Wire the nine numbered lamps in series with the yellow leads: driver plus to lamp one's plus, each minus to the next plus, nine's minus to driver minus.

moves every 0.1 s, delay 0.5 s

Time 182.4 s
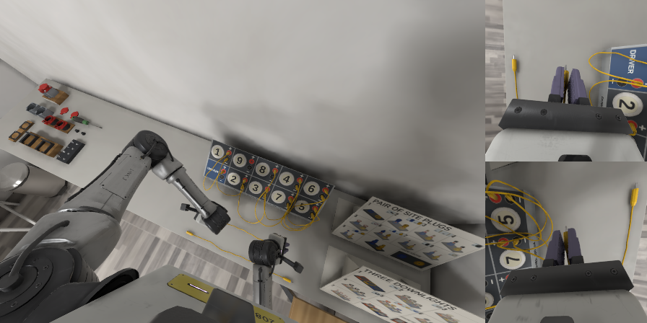C569 R546691239552585510476526406011e518648153 L460687277454582535553493585011e427614310 E520569

R497475544512494514500 L532475533497511487500
R497476544513494515500 L532475533497510486500
R496479543513494514500 L532475533497510486500
R495488540513493514500 L533475532497511486500e490475504
R493500537512494514500 L533478531497511486500e492479503
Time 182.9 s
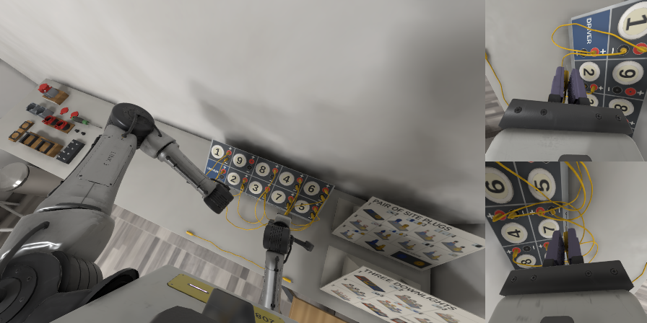C569 R545679262528589535479541411011e522654166 L477673294483592536566484573011e423596317 E520569

R491516533512494514500 L530490526497511486500e494489501
R489527531513494514500 L526506519496511486500
R491531527512494512500 L523524511496511486500
R494529524510495510500e514502507 L520535506497511486500
R497524519506497507500 L517538504497509487500
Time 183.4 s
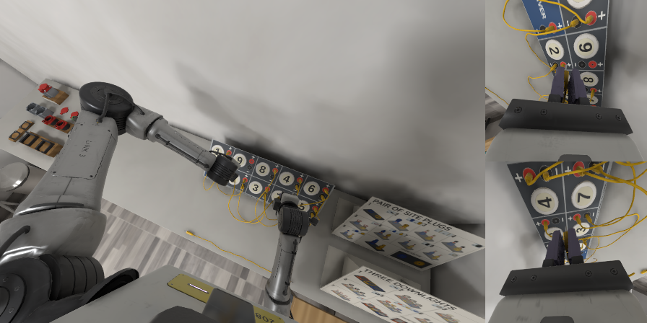C569 R543670282503584554476553419011e527658181 L492661309510594532573472562011e418583319 E520569

R500519513 L514535504497508490500
R502513509501500501500 L511529506498505494500
R503508506 L508522508499502497500
R502504502 L504513507
L501508504500500499500
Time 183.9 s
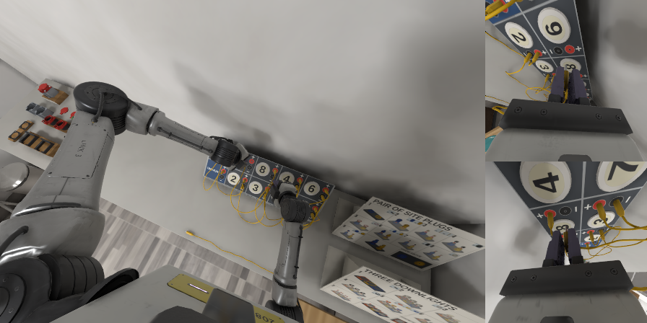C569 R538683297480570569471563428011e533659186 L505670317538590521575457550011e417590318 E520569

L500503502
L500501501
hold
hold
R500501502 L500501500503502497500
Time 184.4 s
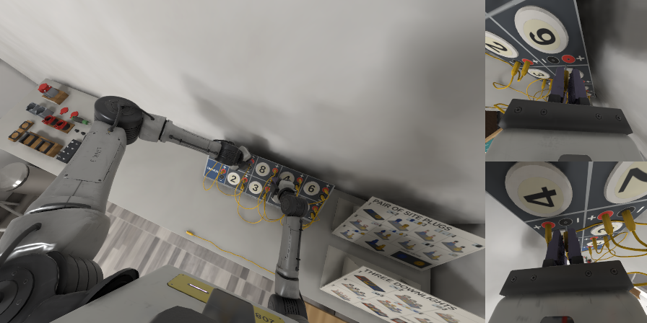C569 R539688300478568570470564429011e535659188 L510681321546587517574452546011e420596317 E520569

R500502503 L501502501506503494500
R500502502 L500503501504503495500
R501502501 L501502502502501498500
R502503503 L502503504
R502505504 L502505504
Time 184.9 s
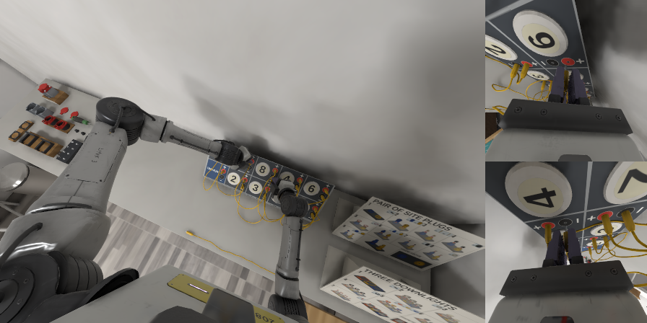C569 R539688300478568570470564429011e535659188 L510681321547587517574451546011e419597316 E520569

R501504503 L501504503
hold
hold
R502505504499500499500 L501505504
R503509507499501499500 L502509507501499501500
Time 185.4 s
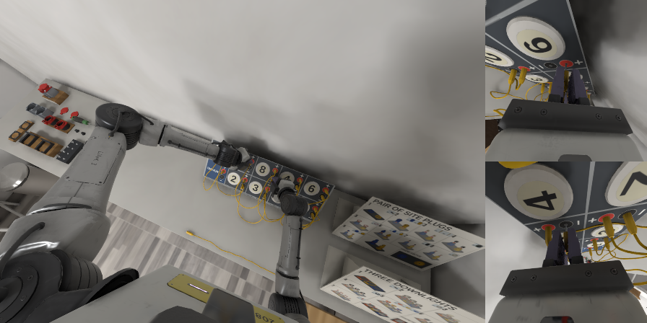C569 R540689302478568570470564429011e536660189 L510683322552583520572444541011e418600315 E520569

R505510508499502498500 L502510510502498501500
R506510507 L501509510502498502500
R506509507499502497500 L501509511502498502500
hold
hold
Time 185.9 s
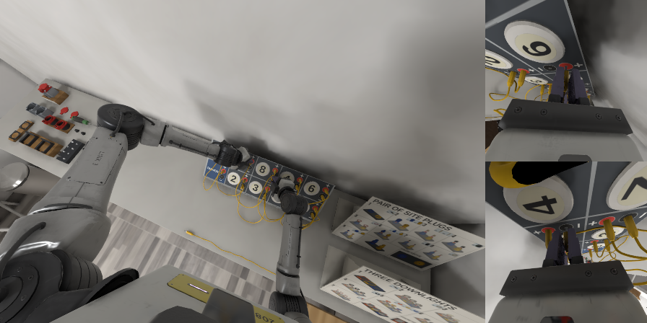C569 R540691303479569570471563428011e537660190 L511685323553583520572444541011e419600315 E520569

hold
R502503503499500500500 L500502504501499501500
R500500501499499501500 L500500501500500500500
R499499500 L500499500
R499499500500500500500
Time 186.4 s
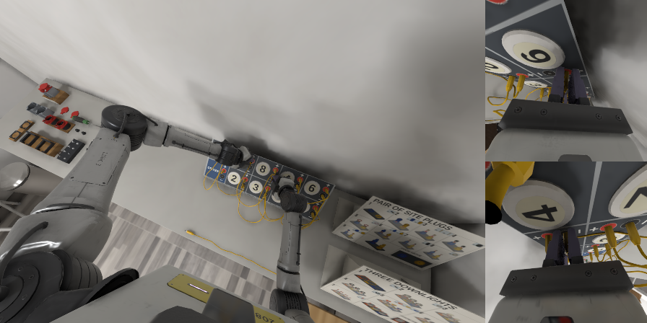C569 R541692304480568570471564429010e537660191 L511686324553583520572444541011e420601315 E520569

L500499500500500500500
hold
hold
R499499500500500501510 L500499500500500500510
R499499500500500501509 L500499500500500500509
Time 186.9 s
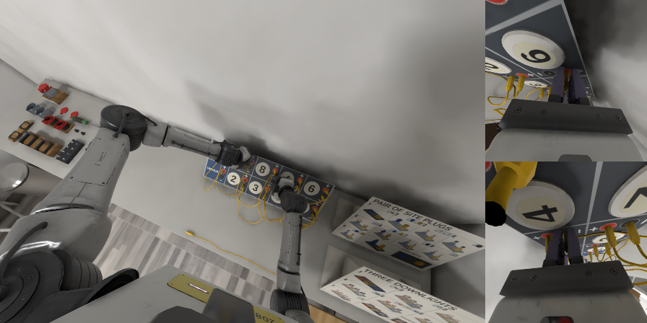C569 R540692304479569570471564428011e537660191 L511686324552583520572444541011e419601315 E520569

hold
hold
hold
hold
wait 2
R502496496e497500496 L496495498
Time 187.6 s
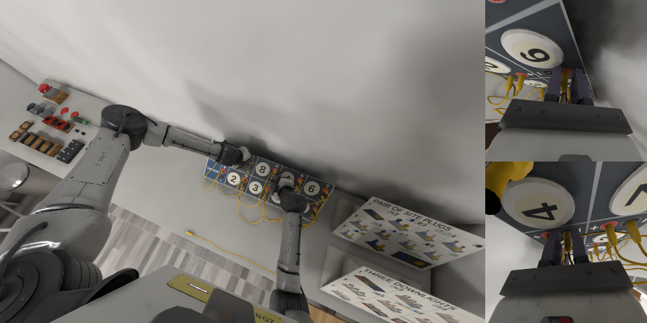C569 R540691304479569570470563428019e537660191 L511685324552583520572444541020e420601315 E520569

R504489489e497500491 L492487497
R506480480499500498500e497499483 L485476494500499501500
R508473472497501496500 L479467492501498504500
R510469467493504493500 L474460490502495508500
R510469465490505490500 L472459488503492511500e483471503
R509473463488506487500 L471468483504490513500
R508482460487506486500e485496482 L469482476504489515500
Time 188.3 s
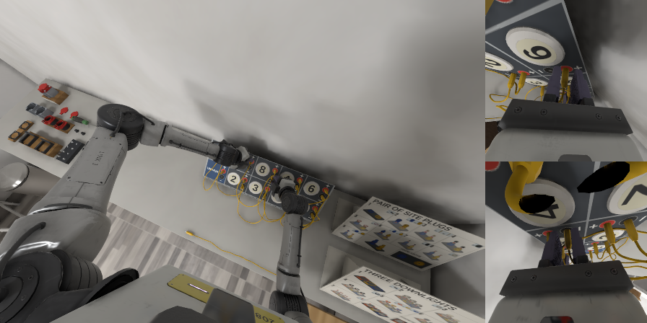C569 R542687299479569569471563428020e536660187 L508680323552583521572445541020e415597315 E520569

R506498456487507486500e484494476 L468501467504489516500
R504510453487507486500e485491468 L469514461505489516500
R502517452487507486500e486489465 L470521458505489515500
R502518451487506486500e486487464 L470522458504489515500
R502519451487506486500 L469523458504489515500
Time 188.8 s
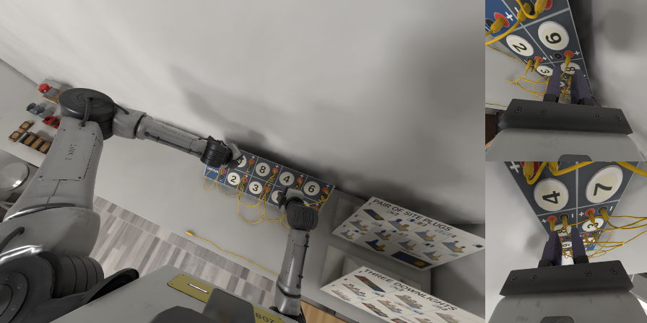C569 R547673281499582557476555420020e531658177 L493663315531590531575457549020e407586315 E520569

R502518452487507486500 L469523458505489515500
R502517452487507486500 L468522456505489515500
R501517453487506486500 L468522457504489515500e517538485
R502518453487506486500 L468523458504489515500
R502519453487506486500 L470525459505489515500
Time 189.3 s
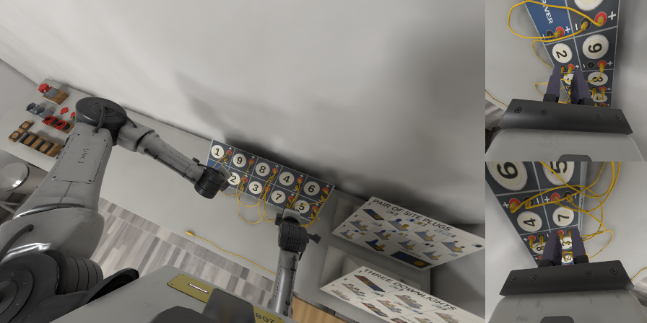C569 R548680256526590536478542412020e524652159 L477672294499591542574472561020e412599314 E520569

R503521453487507486500 L471527461504489515500
R503523453487507486500 L472529462504489515500e515534477
R503524454488507486500 L471530463504489515500e526526482
R504524455488506486500 L472531463504490515500e530524483
R504524455487506487500 L472532462504489515500e524526477
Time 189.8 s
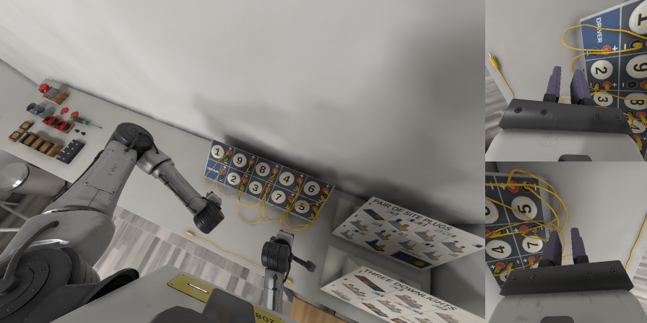C569 R549689233549586514476528407020e518644145 L462683274471584546567484572020e420619305 E520569

R503525456487507487500 L472532463504489515500e515528471
R503526461487507486500 L475532468504489514500e506527468
R503528469488506487500 L480532476504489513500
R504527481490505489500 L487529486503491511500
R504524490492504492500 L493525495502494508500
